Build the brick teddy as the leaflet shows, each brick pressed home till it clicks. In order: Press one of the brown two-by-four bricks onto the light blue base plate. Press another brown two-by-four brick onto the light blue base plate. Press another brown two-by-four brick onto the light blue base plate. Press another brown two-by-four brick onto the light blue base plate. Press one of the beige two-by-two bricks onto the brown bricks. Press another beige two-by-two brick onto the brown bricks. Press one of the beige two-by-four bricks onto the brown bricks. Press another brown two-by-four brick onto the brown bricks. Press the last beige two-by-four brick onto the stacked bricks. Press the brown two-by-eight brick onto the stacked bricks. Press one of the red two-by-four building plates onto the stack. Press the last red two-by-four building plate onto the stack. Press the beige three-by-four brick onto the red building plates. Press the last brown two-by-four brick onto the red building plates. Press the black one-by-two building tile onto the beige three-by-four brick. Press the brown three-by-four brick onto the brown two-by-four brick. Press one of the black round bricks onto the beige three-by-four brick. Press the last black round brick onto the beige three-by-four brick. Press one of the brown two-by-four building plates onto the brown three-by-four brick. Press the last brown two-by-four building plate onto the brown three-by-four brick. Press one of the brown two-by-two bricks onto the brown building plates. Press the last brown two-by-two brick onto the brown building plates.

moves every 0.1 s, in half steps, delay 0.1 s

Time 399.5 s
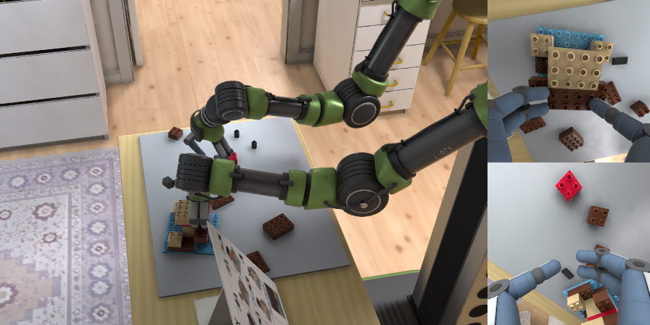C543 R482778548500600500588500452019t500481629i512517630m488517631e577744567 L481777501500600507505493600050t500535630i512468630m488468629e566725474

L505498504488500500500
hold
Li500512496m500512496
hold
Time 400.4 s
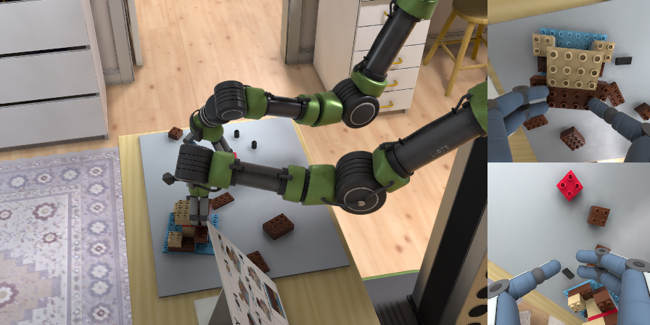C543 R482778548500600500588500452019t500481629i512517630m488517631e577744567 L481776502500600501505499600050t500533630i512466632m488466632e567725476

L503482498
R501500497500498500500 L509468499500496500500i500500501m500500501
R491506485500486500500 L542464503500484500500
R478512467500468500500 L578470509500468500500t500496496i500505495m500505495
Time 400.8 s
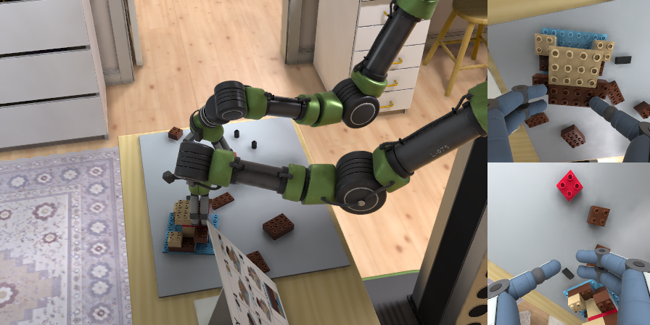C543 R482778548500600500588500453019t500481629i512517630m488517631e577744567 L482773501500600500504500600055t500536634i512464636m488464635e568727475

R462524441500442500500 L612490512500456500500t500495496i500505495m500505495
R449534423500422500500 L629506513500448500500t500495497i500505497m500505497
R446544418500418500500 L636522511500446500500t500496499i500504499m500504499
R452550428499428503500 L636530511500444500500t500496498i500503499m500503499
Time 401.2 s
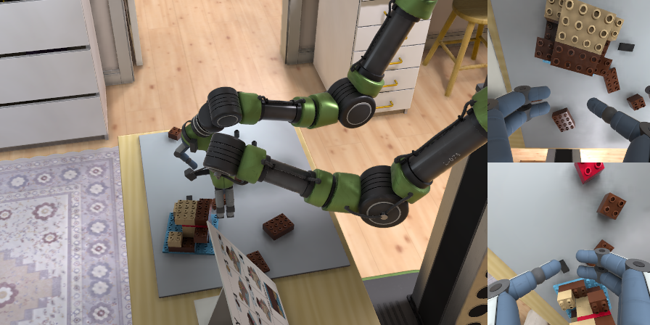C543 R475783538501600500599499484019t500481629i512517630m488517631e572742564 L499772503500600500479500598044t500531630i512470631m488470631e589741475

R468548451499452503500 L630540510500446500500t500499500i500501500m500501500
R483542475 L622544513500450500500i500501500m500501500
R496528493498490501500 L602550511499458498500
R502514499 L580552508499468498500
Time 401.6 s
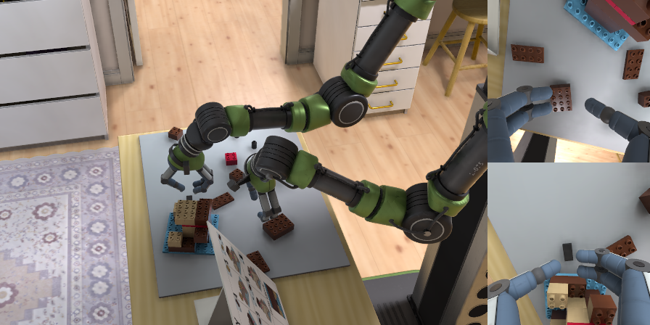C543 R470791531500600501599500511019t500481629i512517630m488517631e569740562 L520778505500600500451500587041t500529630i512472631m488472631e613749473

L550550505500480500500
L524542502500490500500
L510528501
hold
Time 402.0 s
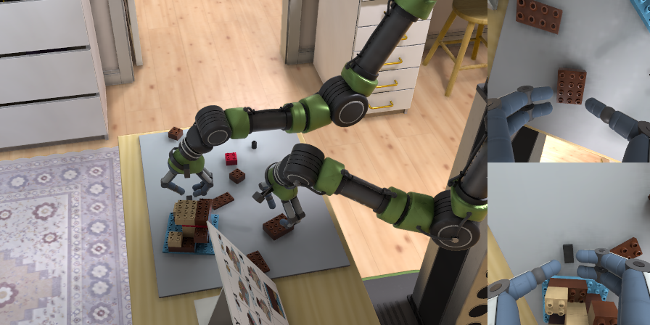C543 R470792531500600500599500512019t500481629i512517630m488517631e569740563 L528786506500600500441500581040t500530630i512472631m488472631e621750472

hold
hold
hold
R502508499
R502516499500502500500
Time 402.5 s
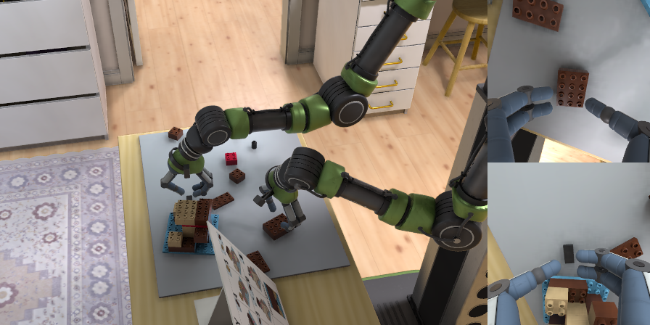C543 R470792531500600500599500512019t500481629i512517630m488517631e569740563 L528787506500600500441500581040t500530630i512472631m488472631e621750472

R503524498
R503524498
R504522500
R503518501
